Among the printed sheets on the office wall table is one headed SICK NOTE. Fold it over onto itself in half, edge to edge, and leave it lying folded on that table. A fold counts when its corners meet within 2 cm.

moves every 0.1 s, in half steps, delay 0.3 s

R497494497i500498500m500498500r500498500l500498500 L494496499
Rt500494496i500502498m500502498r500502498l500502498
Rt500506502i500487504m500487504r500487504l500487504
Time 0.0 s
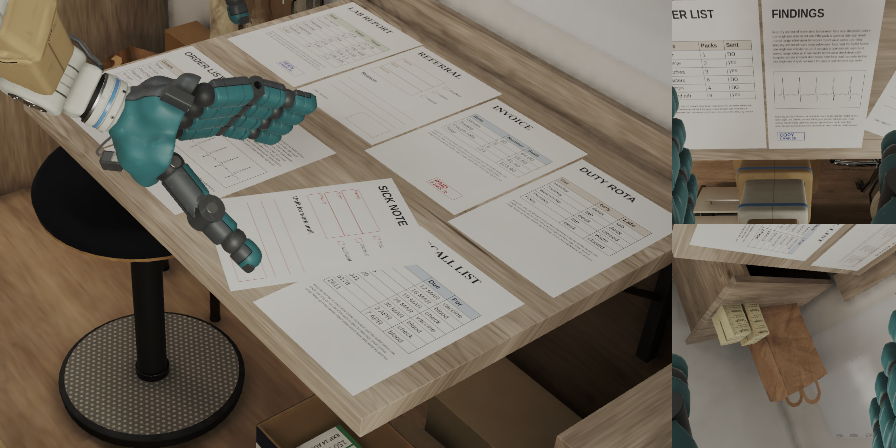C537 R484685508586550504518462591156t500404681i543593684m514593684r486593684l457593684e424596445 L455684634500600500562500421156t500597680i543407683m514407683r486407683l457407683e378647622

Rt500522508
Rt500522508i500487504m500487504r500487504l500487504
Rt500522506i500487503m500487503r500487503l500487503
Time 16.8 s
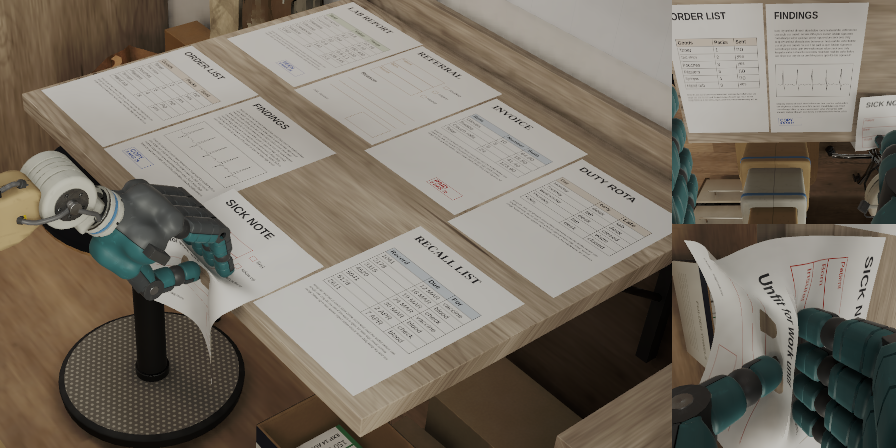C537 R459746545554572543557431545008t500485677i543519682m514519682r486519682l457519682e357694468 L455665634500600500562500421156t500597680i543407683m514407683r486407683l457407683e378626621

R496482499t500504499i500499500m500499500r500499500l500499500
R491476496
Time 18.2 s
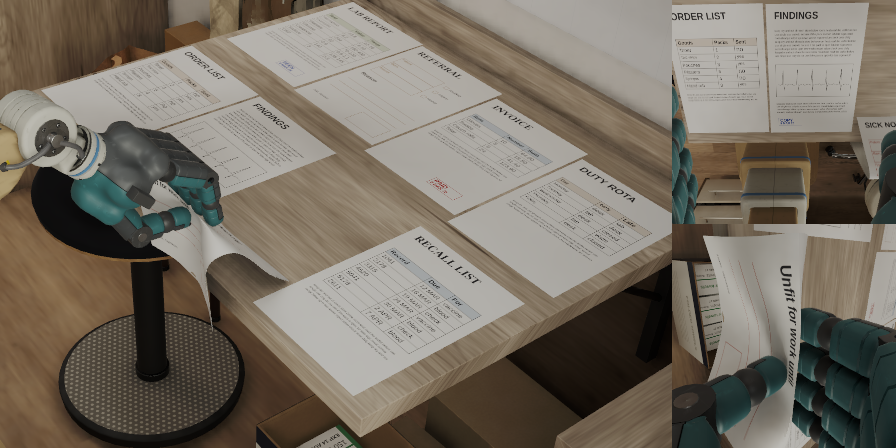C537 R457720543555571544556430544002t500489677i543517682m514517682r486517682l457517682e363689457 L455665634500600500562500421156t500597680i543407683m514407683r486407683l457407683e378626621

R557472548504500493500
R561492549502500493500
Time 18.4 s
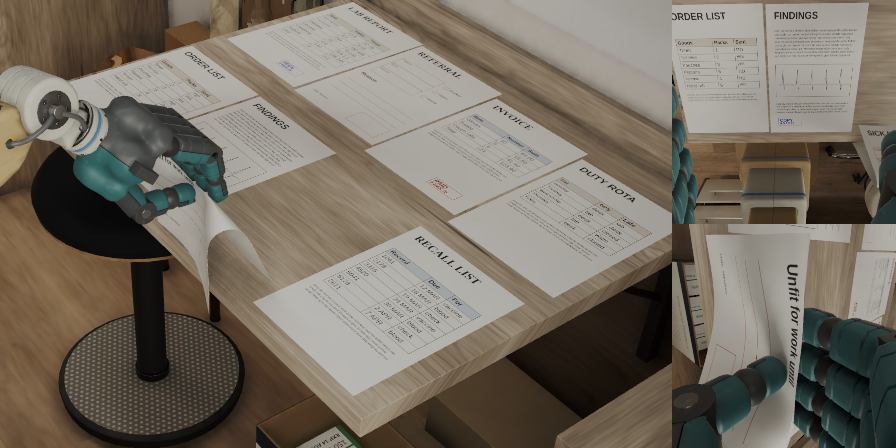C537 R459712545556570545555428543002t500489677i543517682m514517682r486517682l457517682e370687455 L455665634500600500562500421156t500597680i543407683m514407683r486407683l457407683e378626621

R559506550503500495500
R554518547
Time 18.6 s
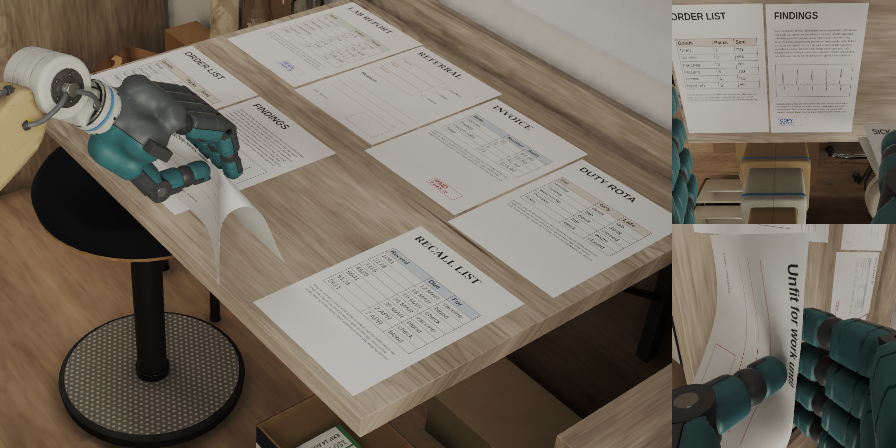C537 R464706549558567546553426541002t500489677i543517682m514517682r486517682l457517682e377688458 L455665634500600500562500421156t500597680i543407683m514407683r486407683l457407683e378626621

R547532540
R532546529
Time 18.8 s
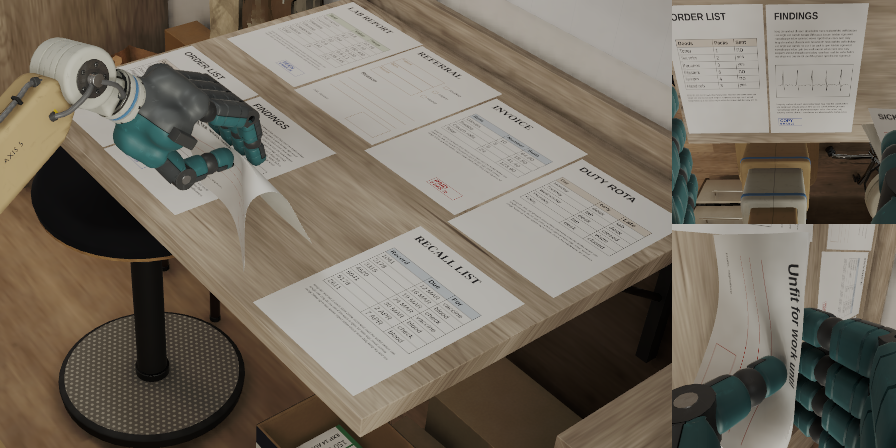C537 R472706555560565547551424541002t500489677i543517682m514517682r486517682l457517682e382690464 L455665634500600500562500421156t500597680i543407683m514407683r486407683l457407683e378626621

R509558510
R490562494l500499501
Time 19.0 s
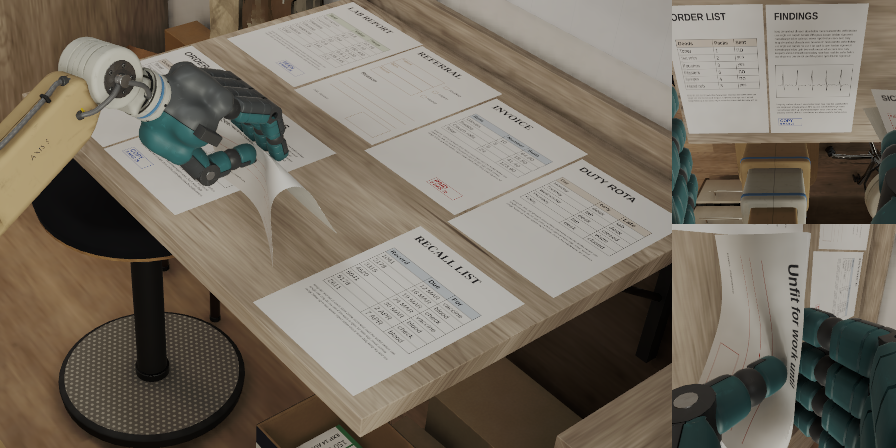C537 R480709561560565547551424540002t500489677i543517682m514517682r486517682l457517682e387692474 L455665634500600500562500421156t500597680i543407683m514407683r486407683l457407683e378626621

R478562485498500500500
R475558483497500503500
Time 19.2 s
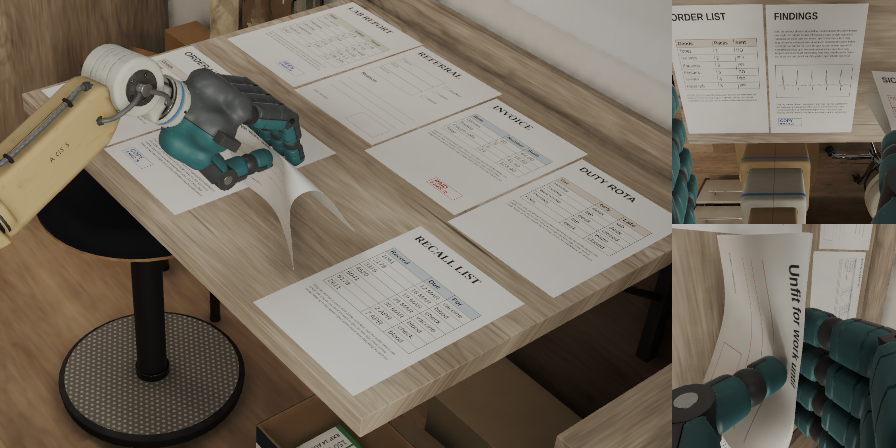C537 R483713564560565547551424540002t500489677i543517682m514517682r486517682l457517682e387693476 L455665634500600500562500421156t500597680i543407683m514407683r486407683l457407683e378626621

R475548483497500505500i500499500m500499500r500499500
R475542483496500507500
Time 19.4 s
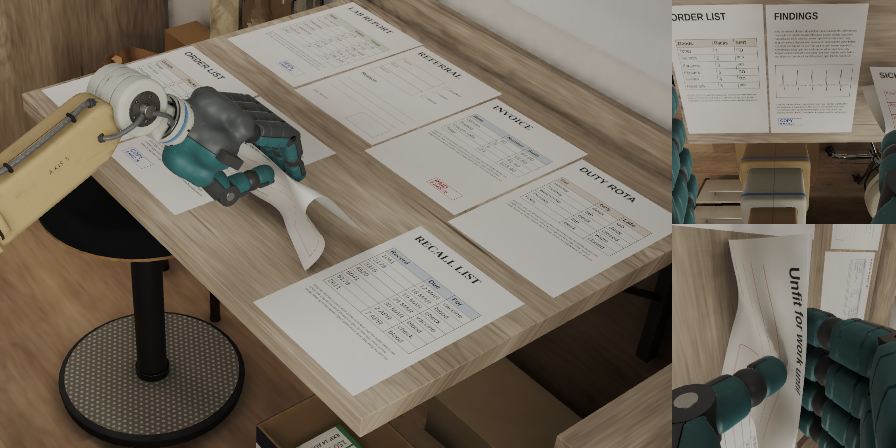C537 R482720563560564547551424540002t500489677i543517682m514517682r486517682l457517682e383694477 L455665634500600500562500421156t500597680i543407683m514407683r486407683l457407683e378626621

R478536485496500507500
R480532486496500507500
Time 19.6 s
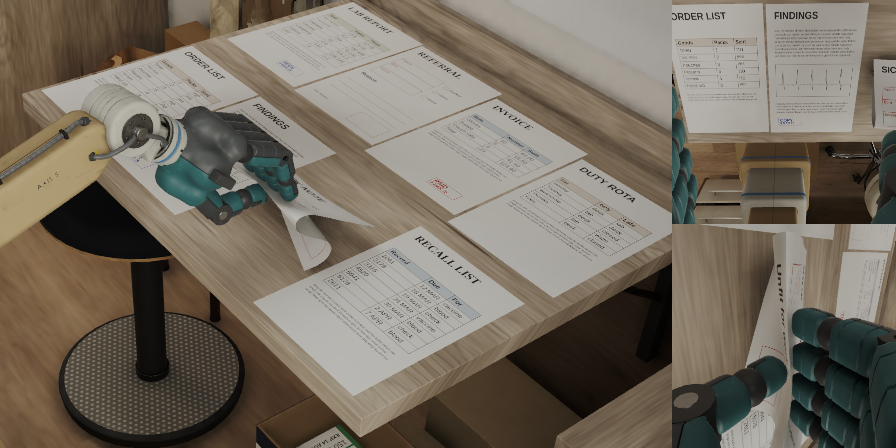C537 R480727562559566547551425541002t500489677i543517682m514517682r486517682l457517682e379695477 L455665634500600500562500421156t500597680i543407683m514407683r486407683l457407683e378626621

R483526488495500505500
R486518491495500503500
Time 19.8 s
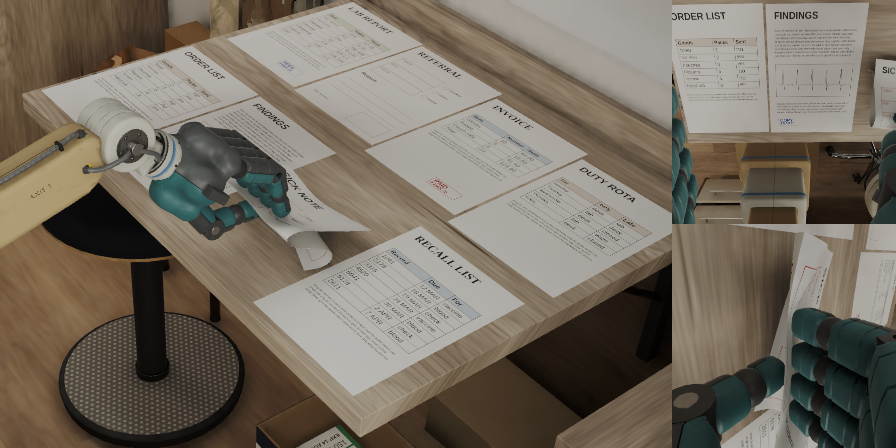C537 R477732560558568546553427542002t500489677i543516682m514516682r486516682l457516682e376696477 L455665634500600500562500421156t500597680i543407683m514407683r486407683l457407683e378626621

hold
R496500499
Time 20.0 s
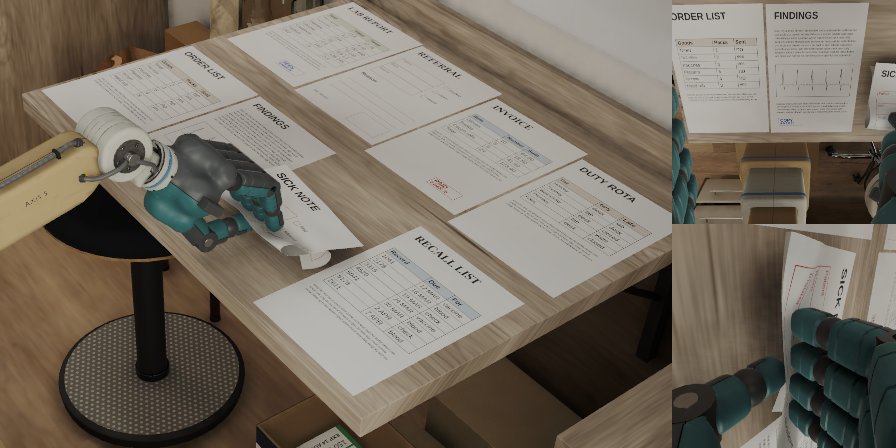C537 R475736558556570544555429543001t500489677i543516682m514516682r486516682l457516682e374696476 L455665634500600500562500421156t500597680i543407683m514407683r486407683l457407683e378626621

hold
hold
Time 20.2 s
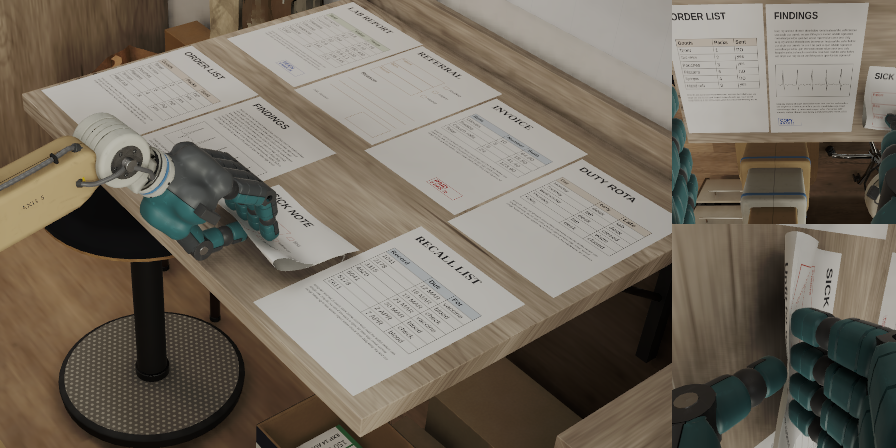C537 R474738557555572543556430544001t500489677i543516682m514516682r486516682l457516682e373696477 L455665634500600500562500421156t500597680i543407683m514407683r486407683l457407683e378626621

hold
R495492497t500498501i500501501m500501501r500501501l500501501
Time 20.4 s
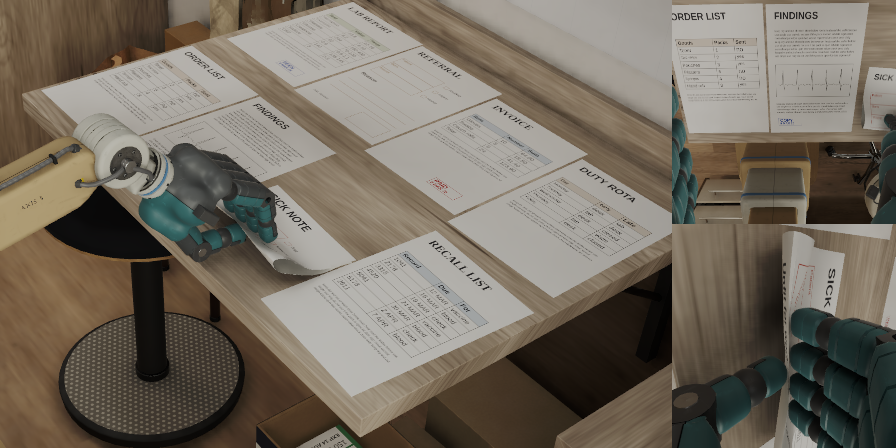C537 R474739557555572543556431545001t500489677i543516682m514516682r486516682l457516682e373696477 L455665634500600500562500421156t500597680i543407683m514407683r486407683l457407683e378626621

R493490496t500487503i500510501m500510501r500510501l500510501
R488488495t500474504i500521502m500521502r500521502l500521502
R488486493t500474503i500521501m500521501r500521501l500521501
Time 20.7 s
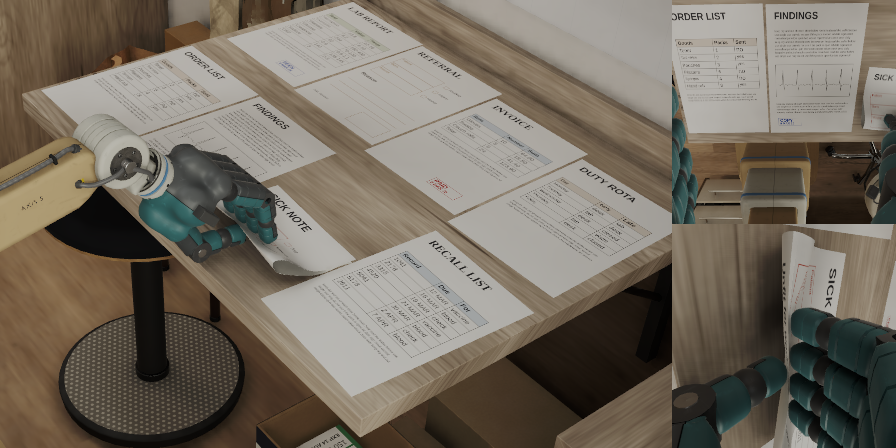C537 R474739557555572543556431545001t500489677i543516682m514516682r486516682l457516682e373696477 L455665634500600500562500421156t500597680i543407683m514407683r486407683l457407683e378626621

R486488491t500476501i500516500m500516500r500516500l500516500
R483488490
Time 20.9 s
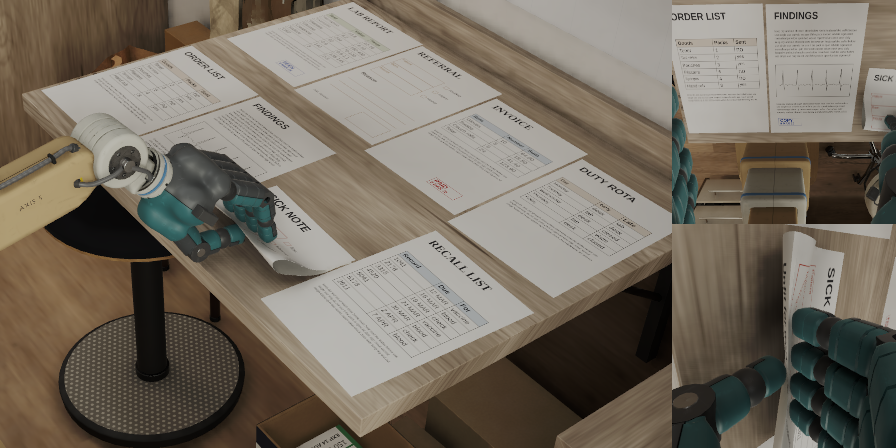C537 R473738556555572543556431545006t500486678i543518683m514518683r486518683l457518683e373696476 L455665634500600500562500421156t500597680i543407683m514407683r486407683l457407683e378626621

R478488485499500502500
R475490481497500505500t500492500
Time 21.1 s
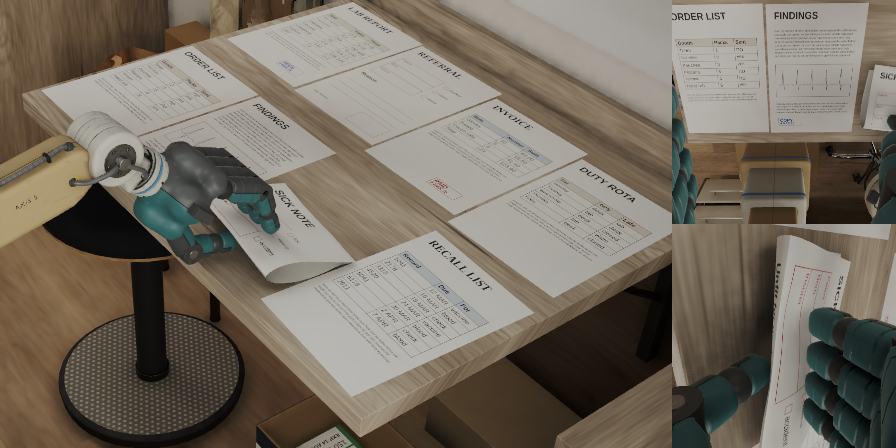C537 R472737555555572543556431545036t500471680i543533684m514533684r486533684l457533684e372696475 L455665634500600500562500421156t500597680i543407683m514407683r486407683l457407683e378626621

R473492480495500505500t500493500
R470494478494500508500t500497500
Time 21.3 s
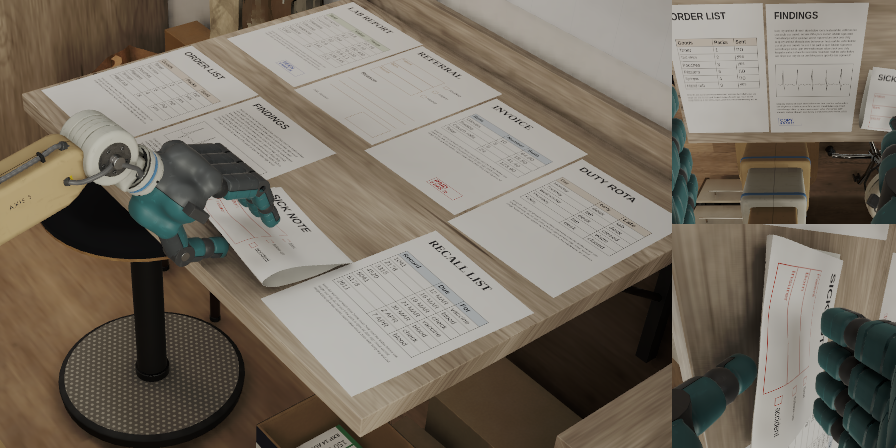C537 R471736554555572543556430545053t500462680i543540684m514540684r486540684l457540684e370695474 L455665634500600500562500421156t500597680i543407683m514407683r486407683l457407683e378626621

R470496478492500510500t500499500
R475496481492500510500t500501500
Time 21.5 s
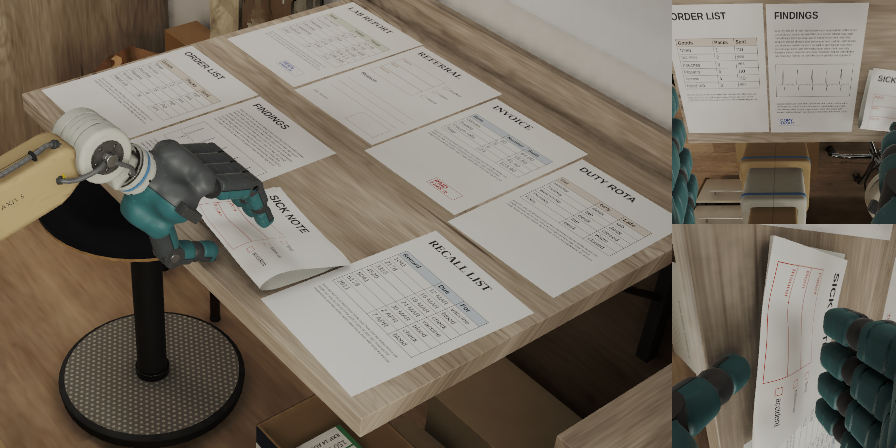C537 R467735552553574542558432546059t500456680i543541684m514541684r486541684l457541684e369695471 L455665634500600500562500421156t500597680i543407683m514407683r486407683l457407683e378626621

R485498489494500508500
hold
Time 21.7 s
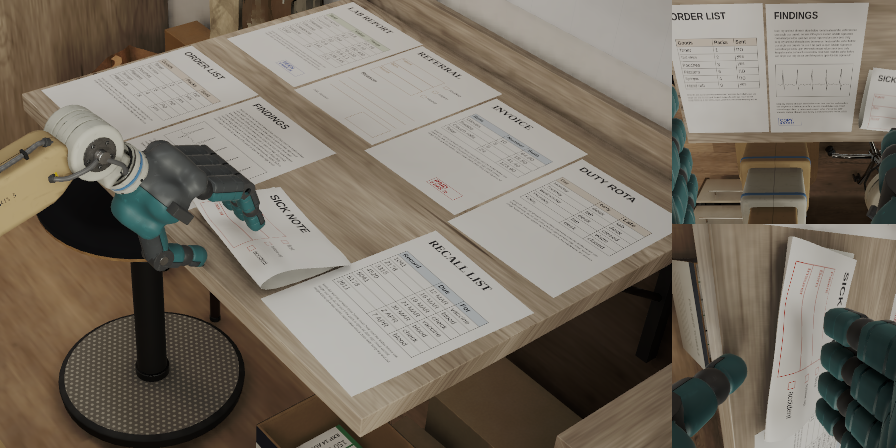C537 R465735550551576540559435547061t500455680i543541684m514541684r486541684l457541684e368694470 L455665634500600500562500421156t500597680i543407683m514407683r486407683l457407683e378626621

hold
hold
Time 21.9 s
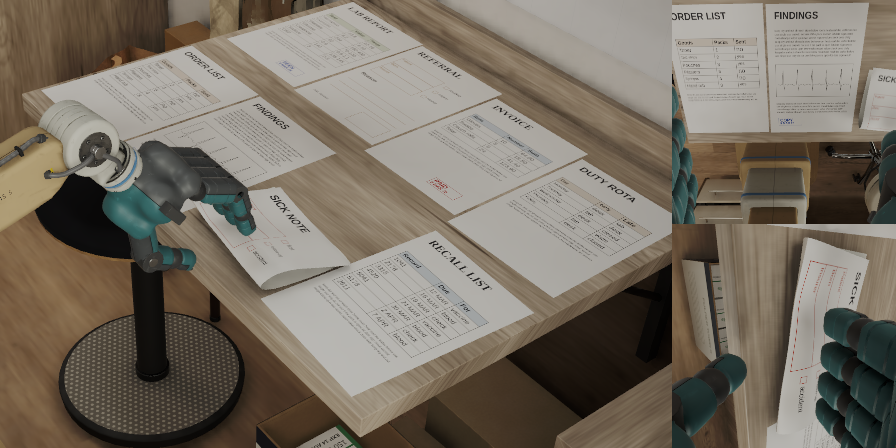C537 R462735548548579538562438549061t500455680i543541684m514541684r486541684l457541684e368694469 L455665634500600500562500421156t500597680i543407683m514407683r486407683l457407683e378626621

R493506512497506503500
R489516523496514507500
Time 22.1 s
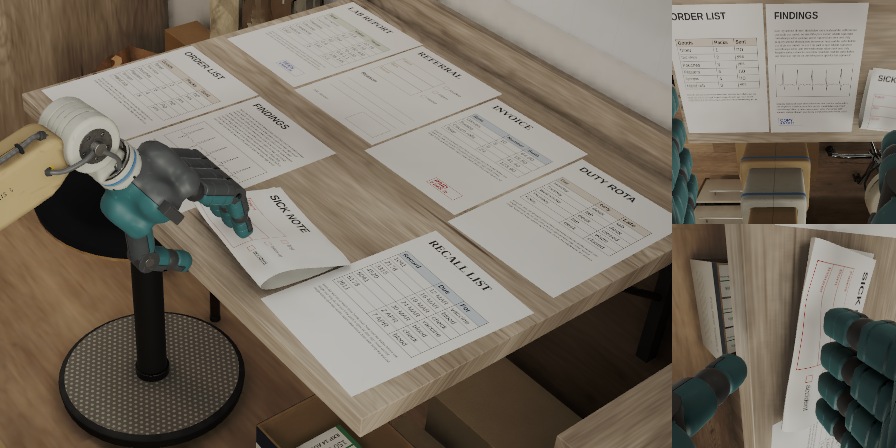C537 R462735547547580537563440549060t500455680i543541684m514541684r486541684l457541684e369694469 L455665634500600500562500421156t500597680i543407683m514407683r486407683l457407683e378626621

R486518528496516507500
R489516523494512508500
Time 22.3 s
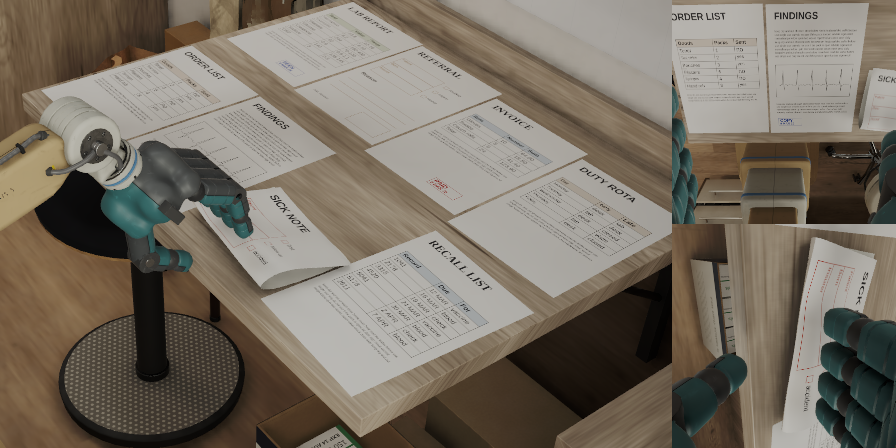C537 R462735547547580537563440549060t500455680i543541684m514541684r486541684l457541684e369694469 L455665634500600500562500421156t500597680i543407683m514407683r486407683l457407683e378626621

R489518515495508505500
R489518507497506505500
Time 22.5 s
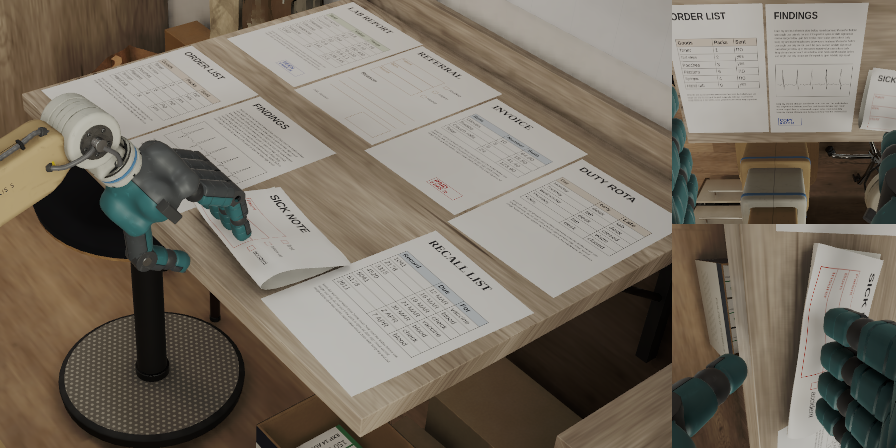C537 R461737549547582534567443547060t500455680i543541684m514541684r486541684l457541684e367696475 L455665634500600500562500421156t500597680i543407683m514407683r486407683l457407683e378626621

R490518500
R494516499499502502500
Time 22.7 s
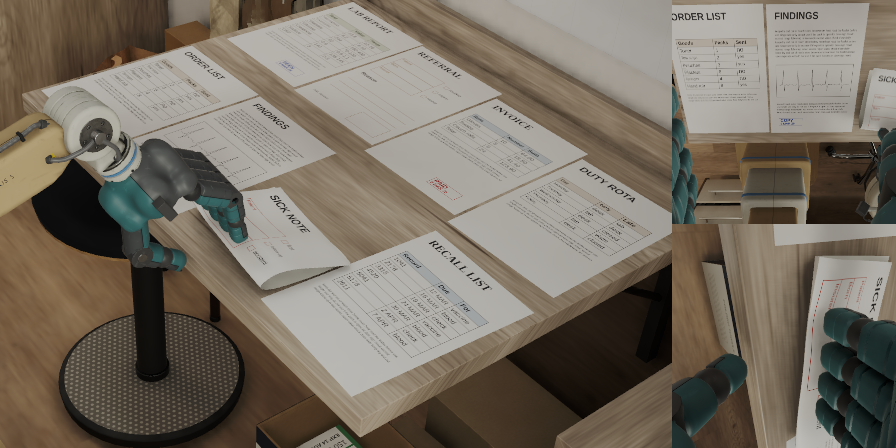C537 R460739552546584529571446545060t500455680i543541684m514541684r486541684l457541684e366698482 L455665634500600500562500421156t500597680i543407683m514407683r486407683l457407683e378626621

R493516498
R493514498499500502500
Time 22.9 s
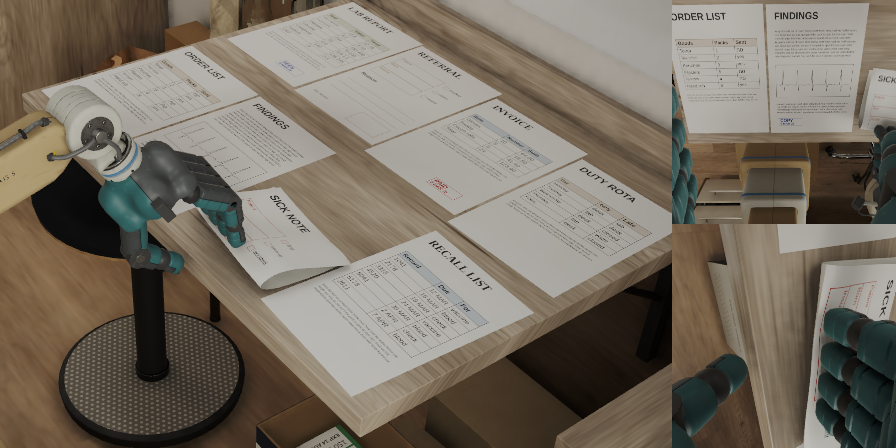C537 R459742553545585527573448544060t500455680i543541684m514541684r486541684l457541684e364698485 L455665634500600500562500421156t500597680i543407683m514407683r486407683l457407683e378626621

R493512498
R493510498
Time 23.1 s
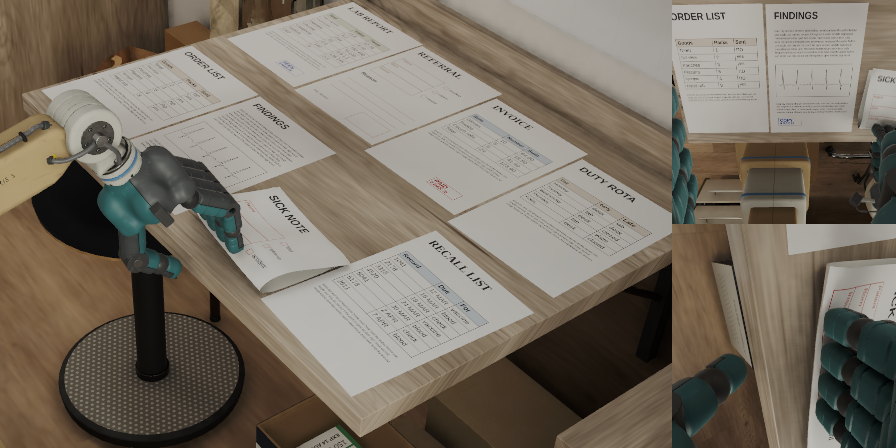C537 R458744553544586526574449544060t500455680i543541684m514541684r486541684l457541684e364699485 L455665634500600500562500421156t500597680i543407683m514407683r486407683l457407683e378626621

hold
hold
